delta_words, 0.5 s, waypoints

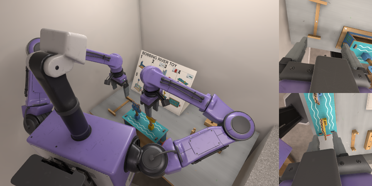R 16 632 525, 0 100 0, 69 0 73, 38. L -160 706 755, 0 100 0, 74 0 -67, 94. Base. Camera 898, -5 70 72, 100 7 0

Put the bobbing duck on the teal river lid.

R right 50 up 49 near 11 tipaway 0 open 56 L right 0 B500500500
